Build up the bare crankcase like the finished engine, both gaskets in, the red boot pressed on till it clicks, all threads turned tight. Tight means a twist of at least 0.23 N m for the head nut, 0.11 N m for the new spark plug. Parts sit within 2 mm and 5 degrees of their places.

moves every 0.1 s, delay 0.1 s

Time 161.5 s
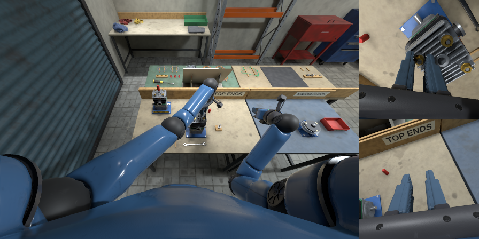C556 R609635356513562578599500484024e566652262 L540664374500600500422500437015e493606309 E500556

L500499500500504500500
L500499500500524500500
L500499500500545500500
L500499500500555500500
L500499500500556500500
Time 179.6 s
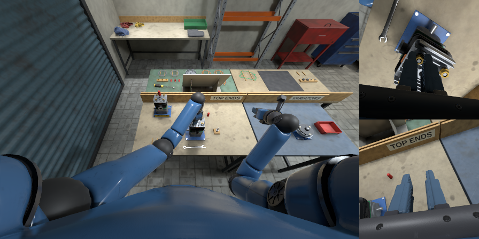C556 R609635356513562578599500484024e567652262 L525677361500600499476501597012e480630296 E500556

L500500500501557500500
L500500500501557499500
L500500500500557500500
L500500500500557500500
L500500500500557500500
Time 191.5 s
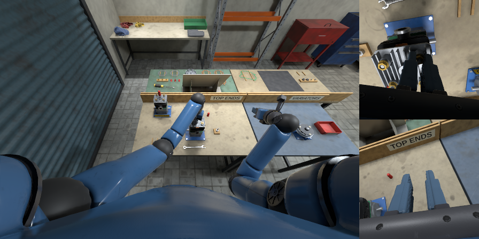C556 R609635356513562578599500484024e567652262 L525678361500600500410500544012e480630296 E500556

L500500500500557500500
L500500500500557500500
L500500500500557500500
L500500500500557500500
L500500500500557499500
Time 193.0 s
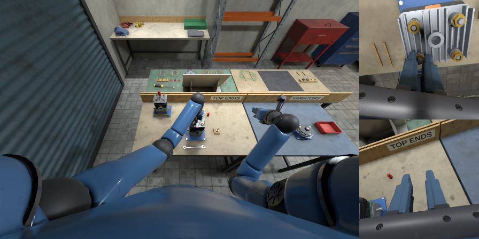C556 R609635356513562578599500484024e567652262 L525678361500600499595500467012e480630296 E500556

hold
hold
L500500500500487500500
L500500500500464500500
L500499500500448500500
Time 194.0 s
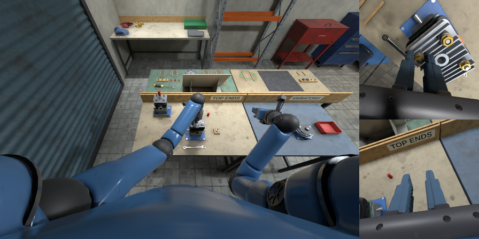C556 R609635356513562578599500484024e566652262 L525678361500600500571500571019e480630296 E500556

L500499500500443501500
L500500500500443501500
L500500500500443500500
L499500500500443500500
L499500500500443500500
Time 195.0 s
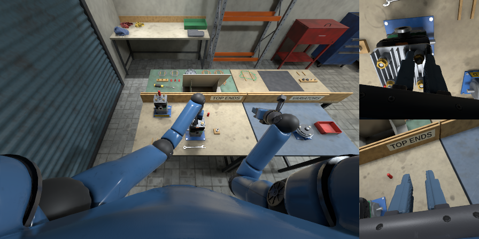C556 R609635356513562578599500484024e567652262 L525678361500600500401500517019e480630296 E500556

L500499500500443500500
L500500500500443500500
L500500500500443500500
L500500500500443500500
L500500500500443500500
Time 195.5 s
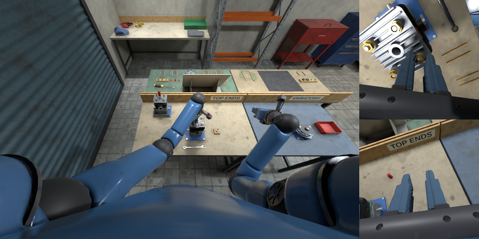C556 R609635356513562578599500484024e567652262 L525678361500600500439500421019e480630296 E500556

L500500499500443500500
L500499499500456500500
L500499500500479500500
L500500500
hold
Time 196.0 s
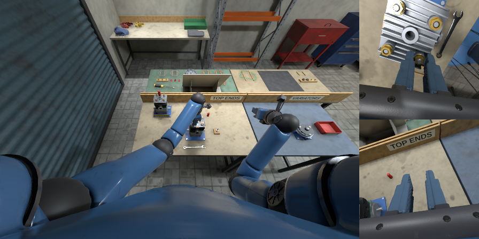C556 R609635356513562578599500484024e567652262 L525678361500600499518499402019e480630296 E500556

hold
L500499500500500500481
hold
hold
hold
hold
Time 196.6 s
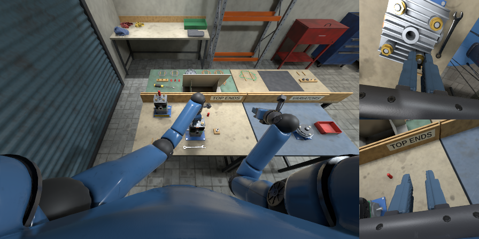C556 R609635356513562578599500484024e566652262 L525678361500600499519499402012e480630296 E500556

hold
L500500500501513500500
L500500500501536500500
L500500500500551500500
L500500500500555500500
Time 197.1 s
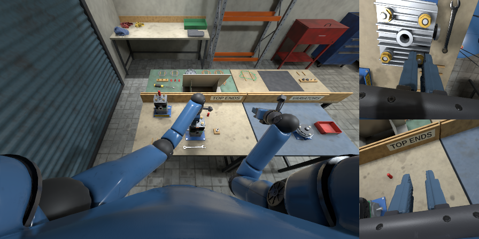C556 R609635356513562578599500484024e567652262 L525678361500600500483500401012e480630296 E500556

L500500500500555499500
L500500500500555499500
L500500501500555500500
L500500501500556500500
L500500501500556500500
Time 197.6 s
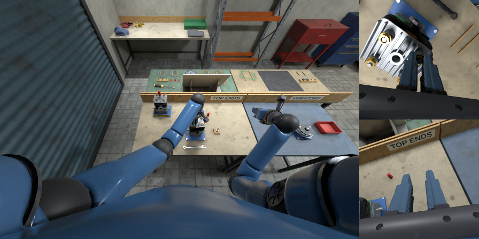C556 R609635356513562578599500484024e567652262 L525678361500600500406500466012e480630296 E500556

L500500501500555500500
L500500501500555499500
L500500501500556499500
L500500501501556500500
L500500501501555500500
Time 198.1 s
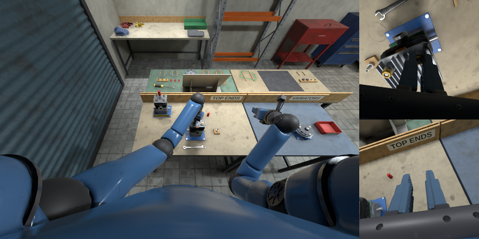C556 R609635356513562578599500484024e567652262 L524678361500600499425500566012e480630296 E500556

L500500501500555499500
L500500500500555499500
L501500500500556500500
L501500500500556500500
L501500500501556499500
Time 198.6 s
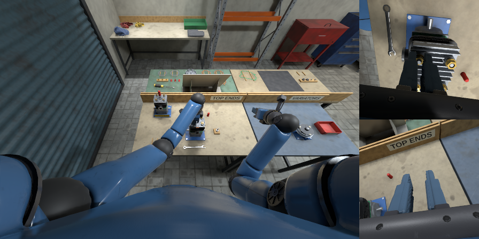C556 R609635356513562578599500484024e567652262 L525678361500600499520501598012e480630296 E500556

L500500500501556499500
L500500500500544500500
L500500500500522500500
hold
hold
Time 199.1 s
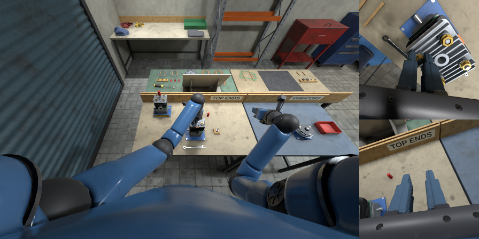C556 R609635356513562578599500484024e566652262 L524678361500600500579500561013e480630296 E500556

L500500500500501500510
L500500500500500500506
hold
hold
hold
hold
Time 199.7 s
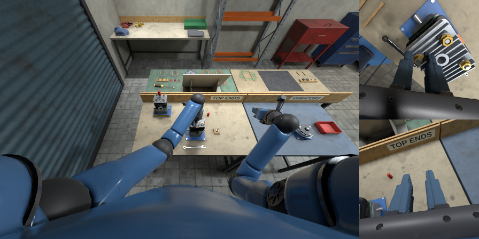C556 R609635356513562578599500484024e567652262 L525678361500600500579500561021e480630296 E500556

L500498500
L500491500
L500484500500498500500
L500483501500488500500
L500485502500475500500
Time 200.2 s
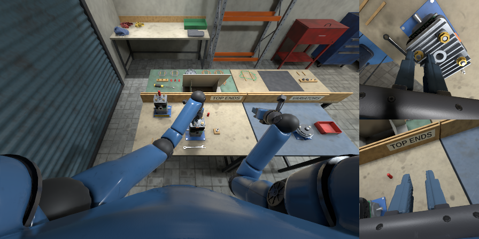C556 R609635356513562578599500484024e567652262 L525674361500600500577500564019e480630296 E500556

L500489504500461500500
L500494505500450500500
L500497505499446500500
L500498506499445500500
L500498506500445500500
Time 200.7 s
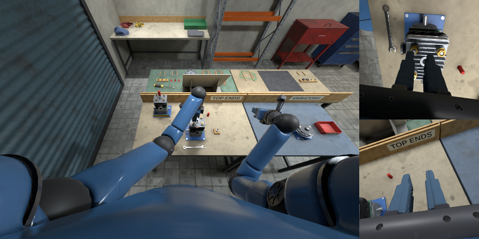C556 R609635356513562578599500484024e567652262 L525670364501600500503500600019e481627298 E500556

L500498505500445501500
L500498505500444500500
L500498505500444500500
L500499505500445500500
L500498506500445500500
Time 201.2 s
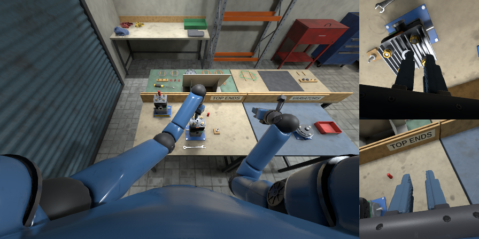C556 R609635356513562578599500484024e566652262 L525669367500600500414500551019e482625301 E500556

L500497505500445500500
L500497505500445500500
L500498505500444500500
L500498505500445500500
L500497505500445500500
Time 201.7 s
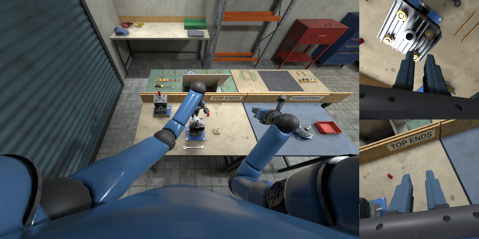C556 R609635356513562578599500484024e566652262 L525668370500600500413500450019e483622303 E500556

L500496505500444500500
L499496505500444500500
L499496505500445500500
L500496505500447500500
L500496504500451500500
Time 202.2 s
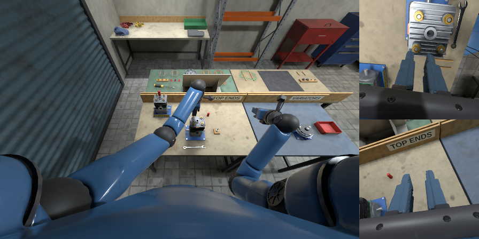C556 R609635356513562578599500484024e567652262 L525666373500600500500500400019e483619305 E500556

L499497503500463500500
L499498502500475500500
L500499501500487500500
hold
hold
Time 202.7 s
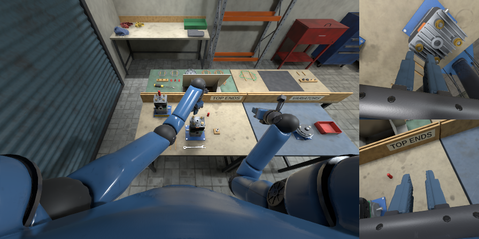C556 R609635356513562578599500484024e567652262 L525665374500600499549499413019e483617307 E500556

L500507500501501500500
L500516499
L500521499500502500500
L500523500
L499520500
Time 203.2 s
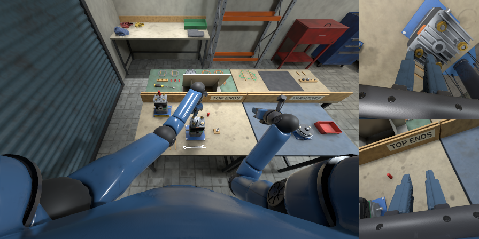C556 R609635356513562578599500484024e567652262 L525672374500600500548500412019e483618306 E500556

L499514499500500500490
L500507499
hold
L500499500
hold
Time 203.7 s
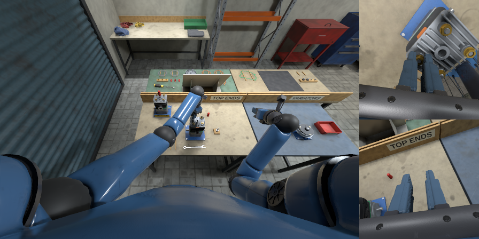C556 R609635356513562578599500484024e567652262 L525677374500600500548500412012e483619306 E500556

hold
L500499500501504500497
L500499500501524500497
L500499500500545500497
L500499500500553500497
L500499500500555500505
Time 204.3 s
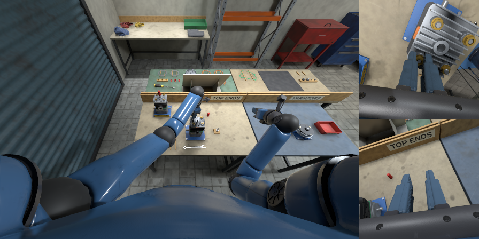C556 R609635356513562578599500484024e567652262 L525678374500600500514500401012e483619306 E500556

L500499500500555500500
L500499500500555500500
L500499500500555500500
L500499500501556500500
L500499500501556500500
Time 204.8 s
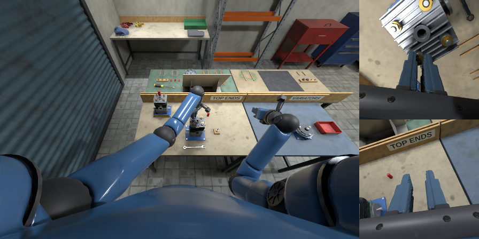C556 R609635356513562578599500484024e567652262 L525678374500600500421500439012e483619306 E500556

L500499500500555500500
L500499500500555501500
L500499500500555500500
L500499500500555500500
L500498500500555500500
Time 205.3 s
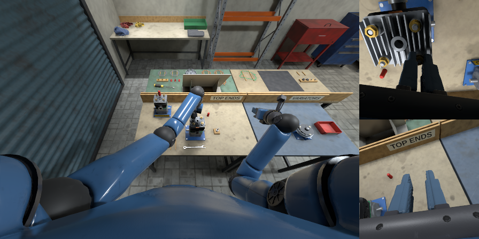C556 R609635356513562578599500484024e567652262 L525678374500600500408500539012e483619306 E500556

L500498500500555500500
L500498500500555500500
L500498500501555500500
L500498500501556500500
L500498500500556500500
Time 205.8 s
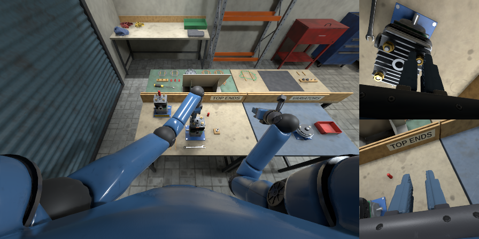C556 R609635356513562578599500484024e566652262 L525678374500600500488500599012e483619305 E500556

L500498500500555500500
L500498500500555500500
L500498500500555500500
L500498500501555500500
L500498500501555500500
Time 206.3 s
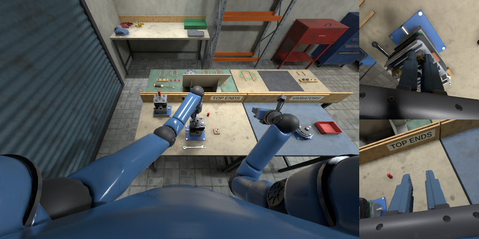C556 R609635356513562578599500484024e566652262 L525678374500600500581500559012e483619306 E500556

L500498500500555500500
L500498500500552500510
L500498500500532500507
L500498500500511500500
hold
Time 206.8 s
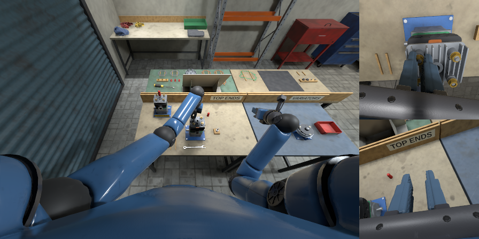C556 R609635356513562578599500484024e566652262 L525678374500600500596500473012e483619306 E500556

hold
hold
L500501499500496500500
L500500499500476500500
L500500499500454500500
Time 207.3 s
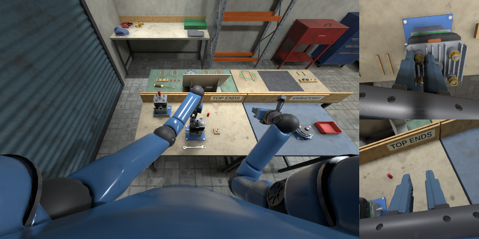C556 R609635356513562578599500484024e566652262 L525677374500600500596500474019e483619306 E500556

L500500500500444500500
L500500500500443500500
L499499500500443500500
L499500499500443500500
L500500500500443500500
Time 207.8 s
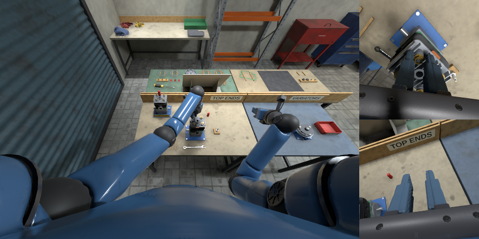C556 R609635356513562578599500484024e566652262 L525677374500600500575500566019e483619306 E500556

L500499500500443500500
L500499500500443500500
L500500499500443500500
L500500500500443500500
L500500500500443500500
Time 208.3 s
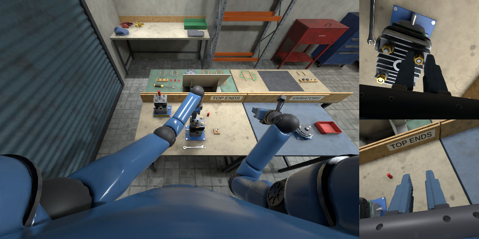C556 R609635356513562578599500484024e566652262 L525677374500600500476500597019e483619306 E500556

L500499500500443500500
L500499499500443500500
L500500499500443499500
L500500500500443499500
L499500500500443500500
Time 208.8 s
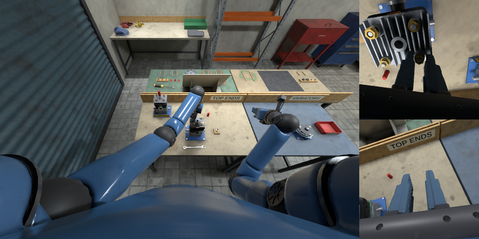C556 R609635356513562578599500484024e566652262 L525677374500600500403500523019e483619306 E500556

L500499500500443500500
L500500500500443500500
L500499500500443500500
L500499500500443500500
L500500500500443500500
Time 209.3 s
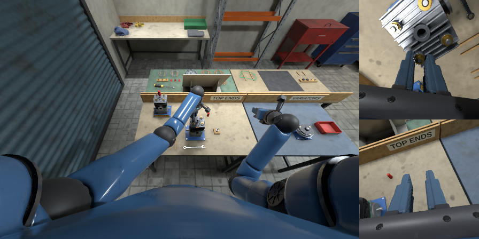C556 R609635356513562578599500484024e566652262 L525677374500600500434500425019e483619306 E500556

L500500499500443500500
L500500499500447500500
L500500500501467500500
L500500500501488500500
hold
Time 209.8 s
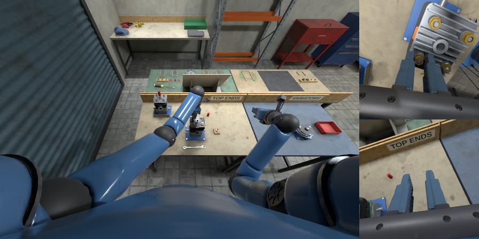C556 R609635356513562578599500484024e567652262 L525677374500600500522500402019e483619306 E500556

hold
L500499500500501500490
hold
hold
hold
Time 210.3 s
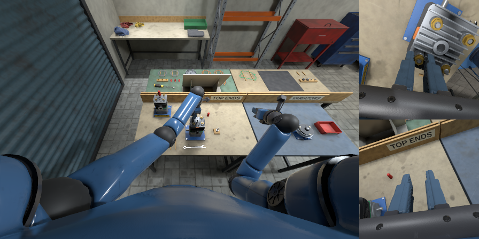C556 R609635356513562578599500484024e566652262 L525677374500600501523501403019e483619306 E500556

hold
hold
L499500500500504500500
L499500500500524500497
L499500500500545500497
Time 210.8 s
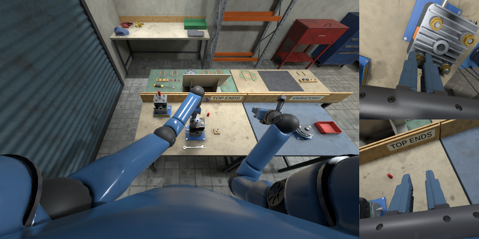C556 R609635356513562578599500484024e566652262 L525677374500600501521501402012e483619306 E500556

L500500500500555500497
L500500500500557500505
L500500500500557500500
L500500500500557500500
L500500500500557501500
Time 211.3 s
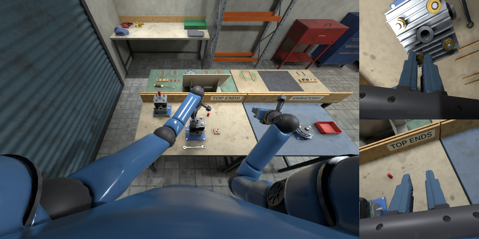C556 R609635356513562578599500484024e567652262 L525677374500600500430501429012e483619306 E500556

L500500501500557501500
L500500501500557500500
L500500501500557500500
L500500501500557500500
L500500501500557500500
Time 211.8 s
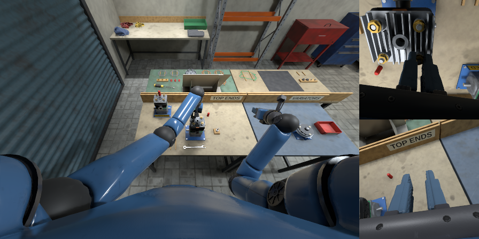C556 R609635356513562578599500484024e567652262 L525677374500600500404500529012e483619306 E500556

L500500501500557500500
L501500500500557500500
L501500500501558500500
L501500500500557500500
L501500500500557500500
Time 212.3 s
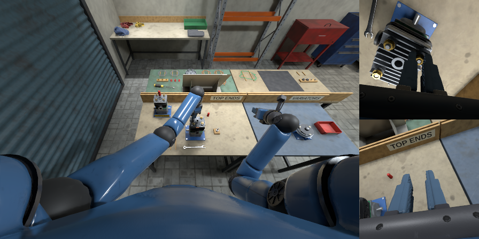C556 R609635356513562578599500484024e567652262 L525678374500600500482500598012e483619306 E500556

L501500500500557500500
L501500500500557500500
L501500500500557500500
L501500500500557500500
L500500500500557500500
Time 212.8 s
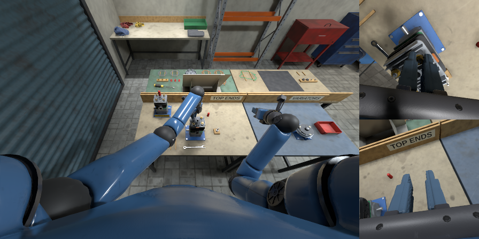C556 R609635356513562578599500484024e567652262 L525678374500600500579500561012e483619306 E500556

L500500499500557500500
L500500499500553500510
L500500499500533500507
L500500499500512500500
hold
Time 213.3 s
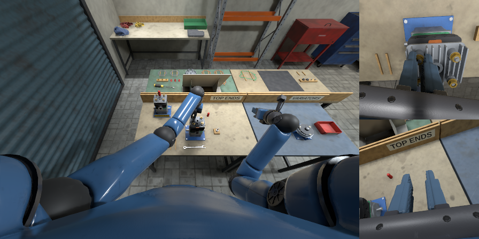C556 R609635356513562578599500484024e566652262 L525678374500600501596500473012e483619305 E500556

L500499500
hold
L500499500500495500500
L500500500500475500500
L500500500500454500500
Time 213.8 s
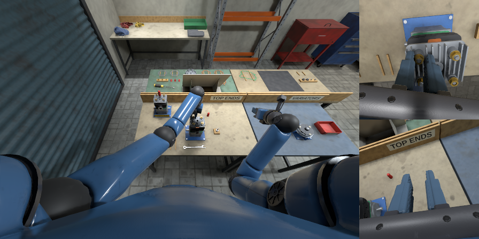C556 R609635356513562578599500484024e566652262 L525678374500600500597500474019e483619306 E500556

L500500500500445500500
L500500500500444499500
L500499500500443499500
L499500499500443500500
L499500499500443500500
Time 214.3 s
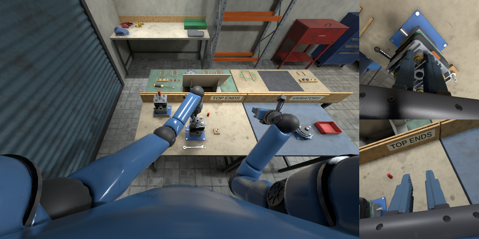C556 R609635356513562578599500484024e566652262 L525678374500600500575499566019e483619306 E500556

L500500500500443500500
L500499500500443500500
L500499500500443500500
L500500500500443500500
L500499500500443500500
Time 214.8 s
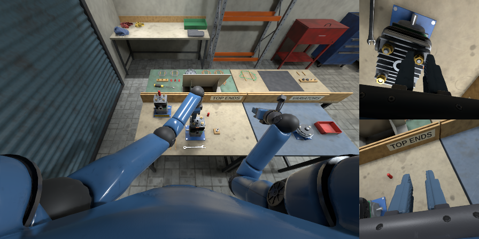C556 R609635356513562578599500484024e566652262 L525678374500600500476500597019e483619306 E500556

L500499499500443500500
L500500499500443499500
L500500500500443499500
L500500500500443500500
L500499500500443500500
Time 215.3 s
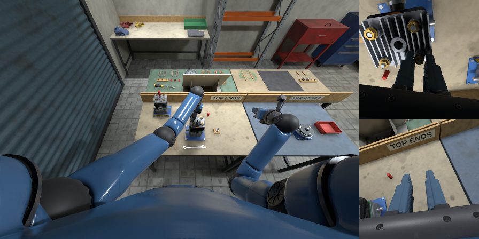C556 R609635356513562578599500484024e566652262 L525678374500600500403500523019e483619306 E500556

L500500500500443500500
L500500500500443500500
L500500500500443500500
L499500499500443499500
L499499499500443499500
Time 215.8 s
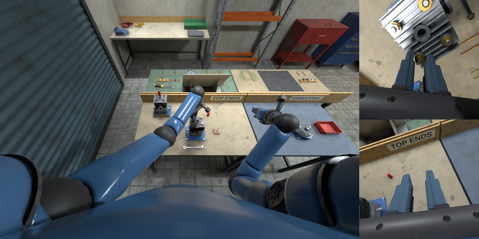C556 R609635356513562578599500484024e566652262 L525678374500600500434500424019e483619306 E500556

L500500500500443500500
L500499500500447500490
L500499500500467500500
L500500500500489500500
hold
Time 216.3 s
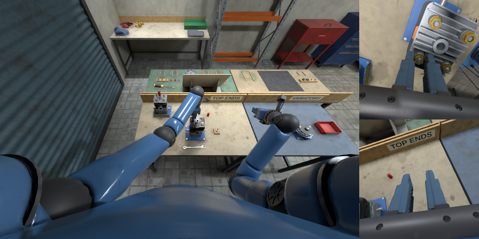C556 R609635356513562578599500484024e567652262 L525678374500600500522500402019e483619306 E500556

L500500499500500500500
hold
L500500500500504500500
L500500500500524500497
L500500500500546500497
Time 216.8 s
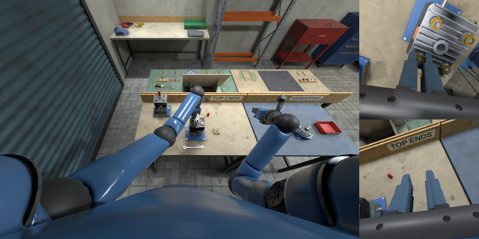C556 R609635356513562578599500484024e567652262 L525678374500600500521500402012e483619306 E500556

L500500500500555500497
L500500500500557500497
L500500500500557500505
L500500500500557500500
L500500500500557500500
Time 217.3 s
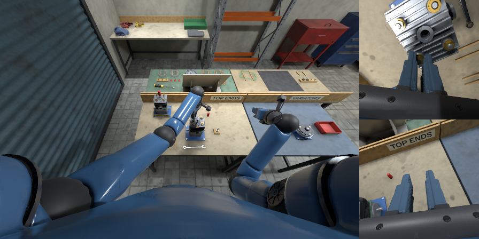C556 R609635356513562578599500484024e567652262 L525678374500600500430500429012e483619306 E500556

L500500500500557500500
L500500500501557500500
L500500500501557500500
L500500500500557500500
L500500500500557501500
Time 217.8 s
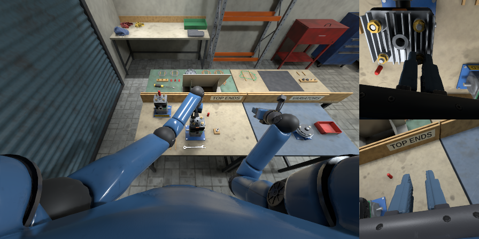C556 R609635356513562578599500484024e567652262 L525678374500600501404500529012e483620305 E500556

L500500500500557501500
L500500500500557500500
L500500500500557500500
L500500500500557500500
L500500500500557500500
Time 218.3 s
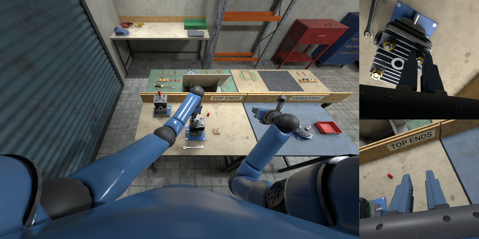C556 R609635356513562578599500484024e567652262 L525678374500600500482500598012e483619306 E500556

L501500500500557500500
L501500500500557500500
L500500500500558500500
L500500500500557500500
L500500500500557500500
